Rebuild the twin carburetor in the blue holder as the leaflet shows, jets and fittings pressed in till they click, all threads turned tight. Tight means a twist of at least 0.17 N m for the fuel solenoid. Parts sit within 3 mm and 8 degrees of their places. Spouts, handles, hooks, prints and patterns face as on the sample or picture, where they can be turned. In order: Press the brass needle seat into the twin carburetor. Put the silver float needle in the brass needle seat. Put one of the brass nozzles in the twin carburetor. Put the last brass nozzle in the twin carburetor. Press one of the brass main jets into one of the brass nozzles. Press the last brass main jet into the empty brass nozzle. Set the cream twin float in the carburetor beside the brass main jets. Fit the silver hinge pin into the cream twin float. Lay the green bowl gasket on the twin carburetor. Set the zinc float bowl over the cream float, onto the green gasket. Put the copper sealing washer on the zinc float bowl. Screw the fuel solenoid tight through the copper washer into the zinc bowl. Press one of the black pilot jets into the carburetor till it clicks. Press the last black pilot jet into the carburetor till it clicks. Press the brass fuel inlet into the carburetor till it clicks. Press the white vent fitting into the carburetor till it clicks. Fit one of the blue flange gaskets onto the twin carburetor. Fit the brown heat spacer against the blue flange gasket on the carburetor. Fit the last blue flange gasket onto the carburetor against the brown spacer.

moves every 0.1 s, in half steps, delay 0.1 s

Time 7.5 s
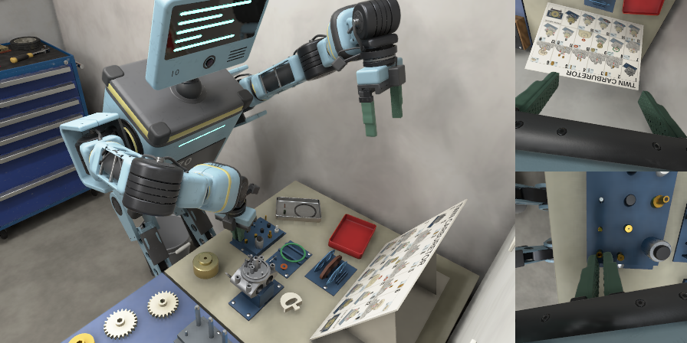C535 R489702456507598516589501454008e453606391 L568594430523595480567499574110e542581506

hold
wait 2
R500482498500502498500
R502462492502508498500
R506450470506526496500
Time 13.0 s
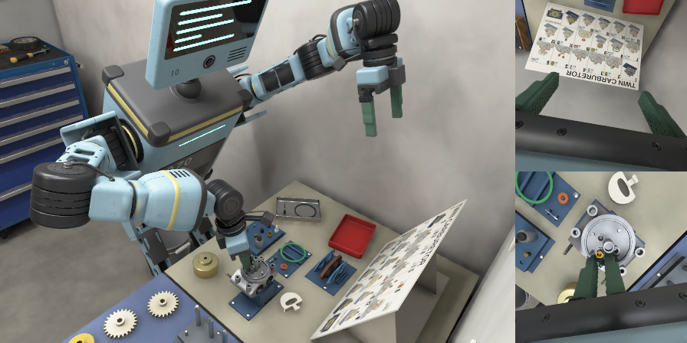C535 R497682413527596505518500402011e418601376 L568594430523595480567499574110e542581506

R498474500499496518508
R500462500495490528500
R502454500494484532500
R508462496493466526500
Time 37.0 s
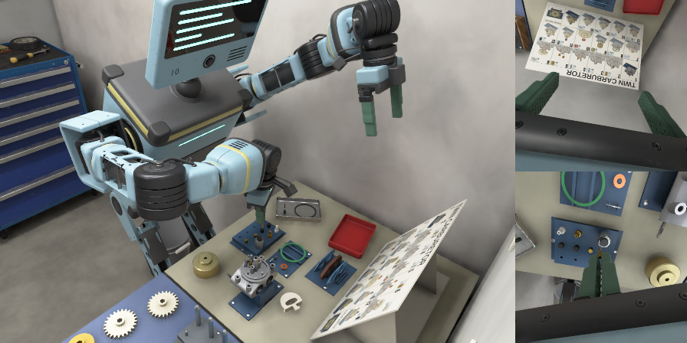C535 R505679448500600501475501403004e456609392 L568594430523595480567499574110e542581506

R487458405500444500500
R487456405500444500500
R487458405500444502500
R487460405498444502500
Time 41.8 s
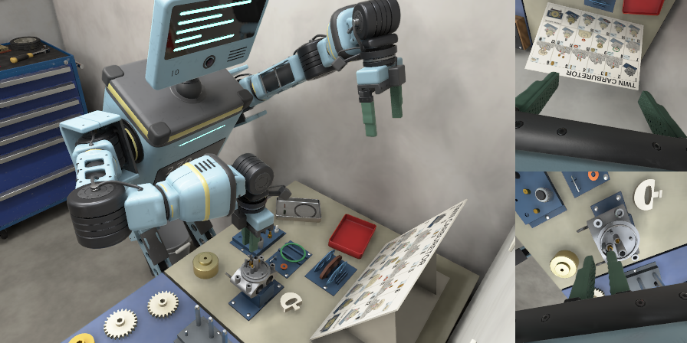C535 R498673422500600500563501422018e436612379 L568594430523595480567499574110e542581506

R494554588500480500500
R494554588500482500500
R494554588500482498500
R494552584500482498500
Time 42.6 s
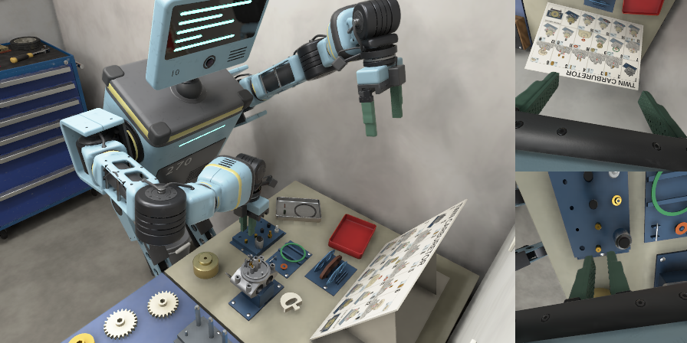C535 R496695454500600500579500439018e457623390 L568594430523595480567499574110e542581506

R500522502
hold
R500500498
hold
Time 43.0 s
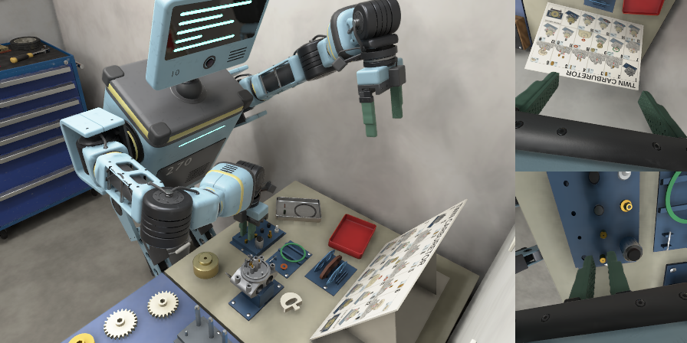C535 R496699454500600500579500439018e457625391 L568594430523595480567499574110e542581506

hold
hold
R500516500
R502530500500498500482
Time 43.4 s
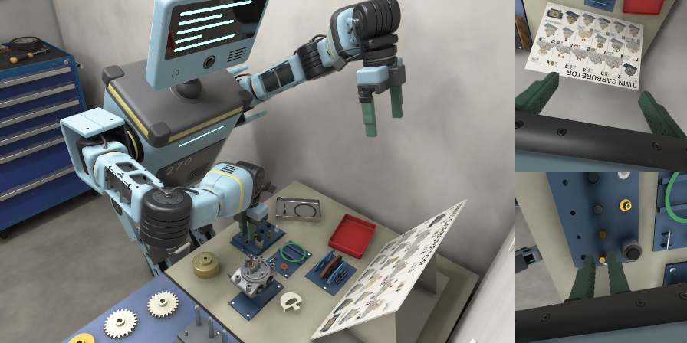C535 R496700454500600500579500439018e457625390 L568594430523595480567499574110e542581506

R502522500
R500506498
hold
hold
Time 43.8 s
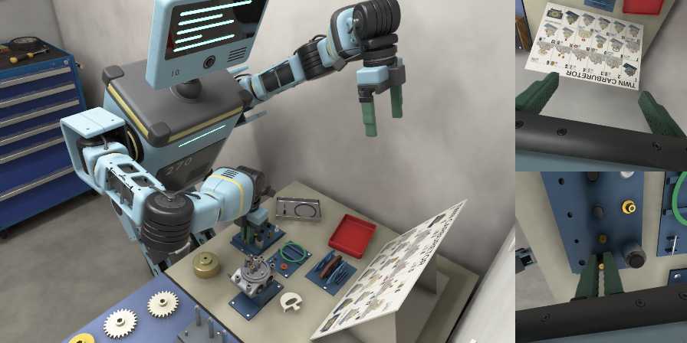C535 R496703454500600500580500440008e457627390 L568594430523595480567499574110e542581506

R500502500
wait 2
R500482498
R502460492
R507442472502502500500
R511434449502504500500
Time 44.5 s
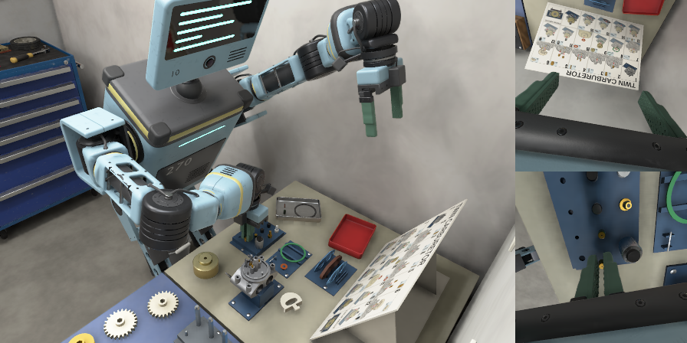C535 R496697453500600500580500440008e455623389 L568594430523595480567499574110e542581506

R516434429502506500500
R518442421500506502500
R518444417500504502500e453470474
R520444417500504500500e459468480
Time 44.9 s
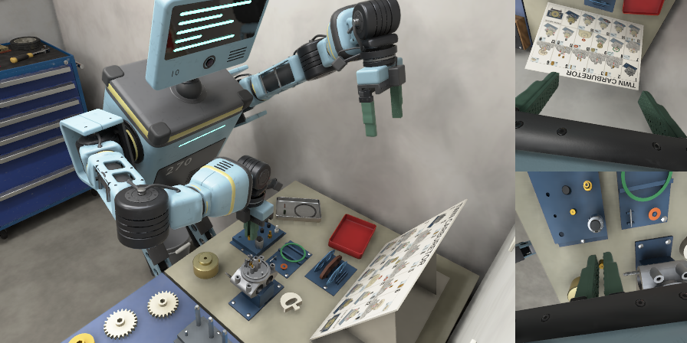C535 R500684437500600501577501437008e445616382 L568594429523595480567499574110e542581506

R520444415500506500500
R518448417500506500500
R516464429502504500500
R513486443500504500500
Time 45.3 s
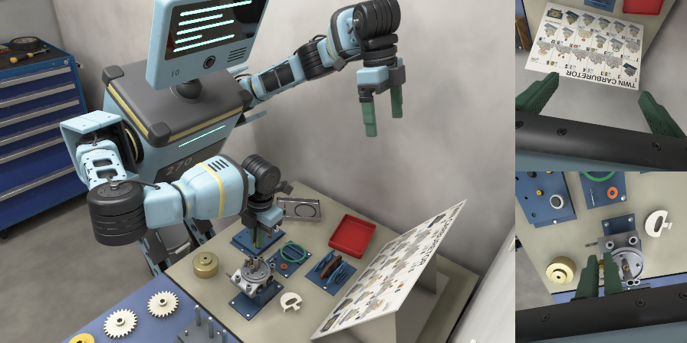C535 R504674421500600501575501434008e438613380 L568594430523595480567499574110e542582506

R506512468
R501526488
R500522500
hold
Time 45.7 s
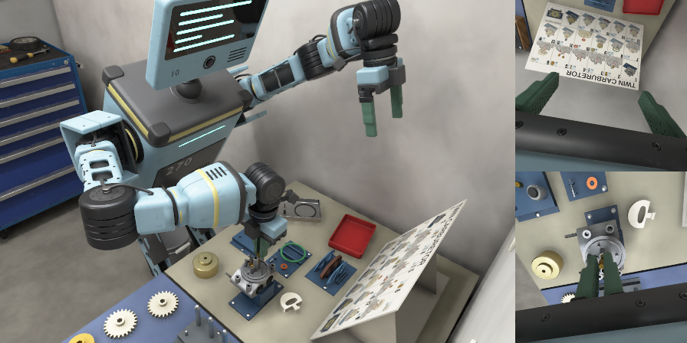C535 R505675413500600501574501433008e436615379 L568594430523595480567499574110e542582506

hold
R500500500
hold
R502502500500500502500
R502504500498500502500
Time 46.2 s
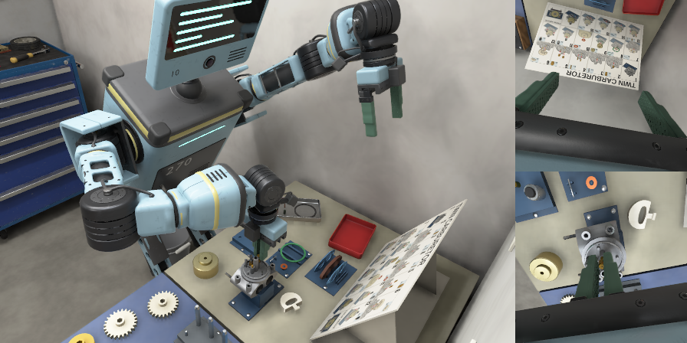C535 R505676413500600501574501433008e436615379 L568594430523595480567499574110e542581506

R500506500496500502500
R500508500
R500510500
R500510498
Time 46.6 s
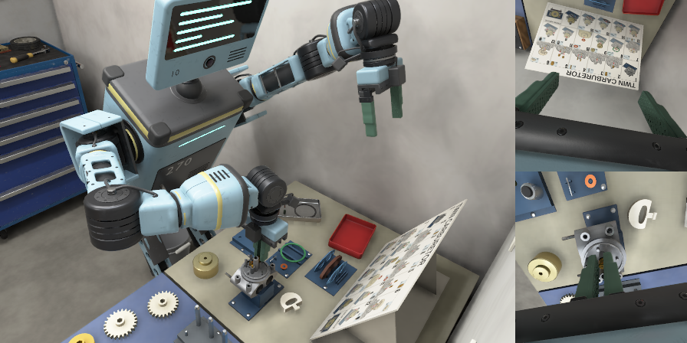C535 R505677413499600500574501433008e438615379 L568594430523595480567499574110e542581506

R500506500
R500502500
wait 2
R500504500
R500510500
R500514500
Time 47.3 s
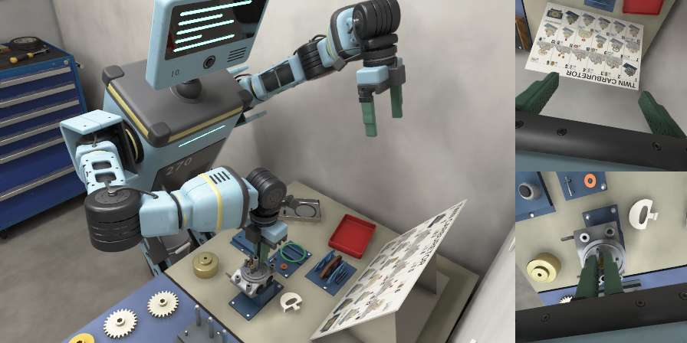C535 R505678413499600500574501433008e438616379 L568594430523595480567499574110e542581506

R500518500
R500522500
R500528500
R500528500
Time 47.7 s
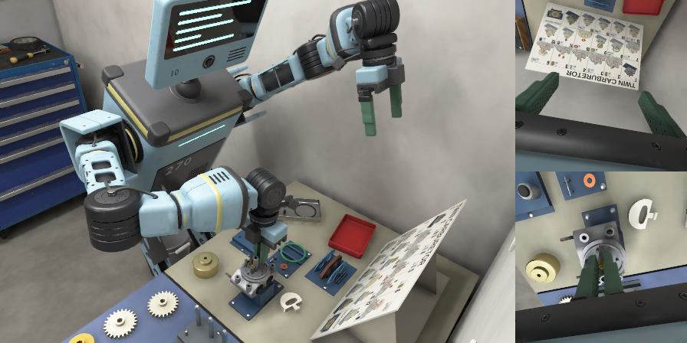C535 R505679413499600499574500433009e438616379 L568594430523595480567499574110e542582506

hold
hold
hold
R500508500
R500500500502500502510
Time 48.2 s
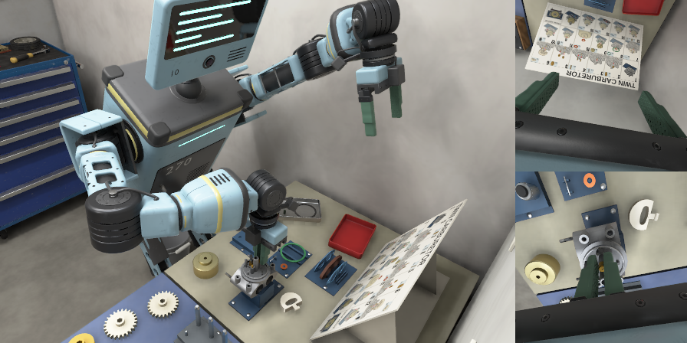C535 R505680413499600499574500433009e438617379 L568594430523595480567499574110e542582506

R500498500500500500505
R500498500500500500500
hold
hold
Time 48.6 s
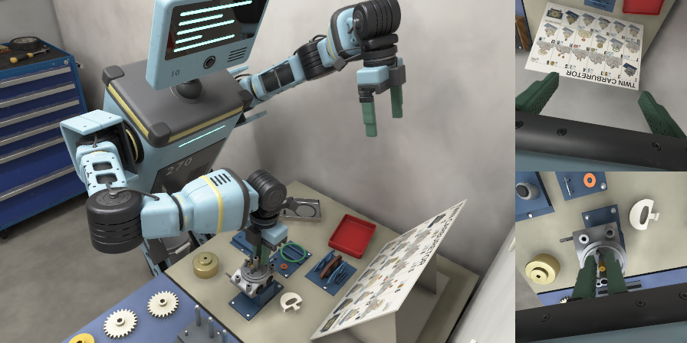C535 R505679413498600499574501433014e438616379 L568594430523595480567499574110e542581506

hold
R500478500
R500462506500498500500e498474504
R498470530500492498500
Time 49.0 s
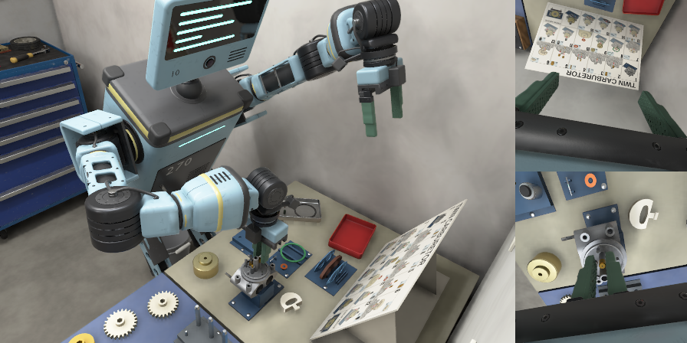C535 R505675414498600500574501433014e438614379 L568594429523595480567499574110e542581506

R495496560500486500504
R494524582500482500500
R495538592500480500500
R493546596502478500500
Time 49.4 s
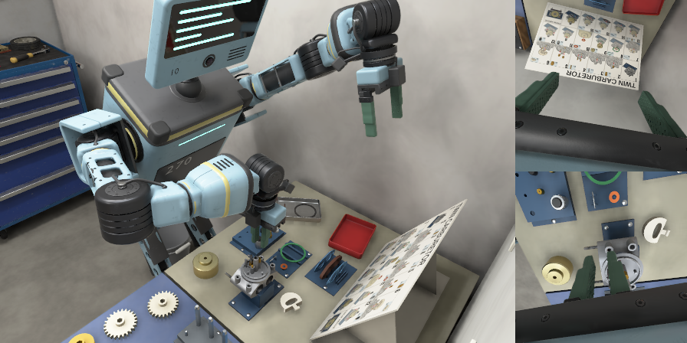C535 R504677427499600499581501441018e442613382 L568594430523595480567499574110e542581506

R493548596502478498500
R493548594500478498500
R493546590500480500500e556518541
R494548574502484500500e546520536
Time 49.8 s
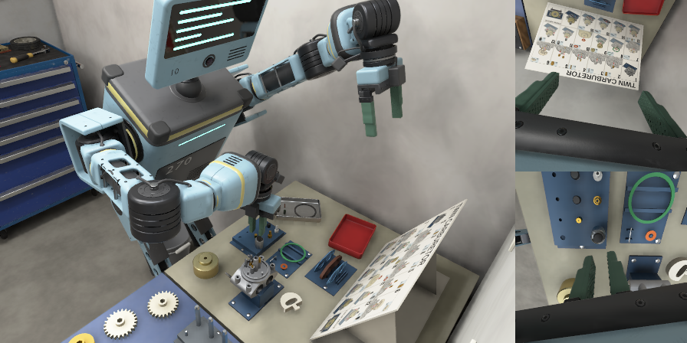C535 R503688450500600500590500457018e456619390 L568594430523595480567499574110e542581506

R497548552502488500500
R497546526
R499540510500498498500
R500524502
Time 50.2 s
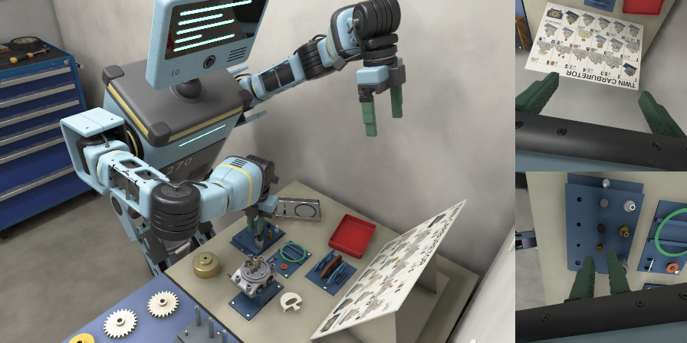C535 R502698457500600500592500462018e461625394 L568594429523595480567499574110e542581506

hold
hold
hold
R500516498
R500530498500500500482
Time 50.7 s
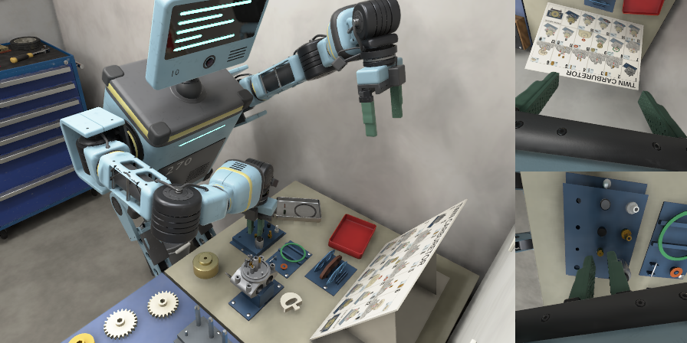C535 R502699458500600500592500462018e461625394 L568594430523595480567499574110e542581506

R500522500
hold
hold
hold
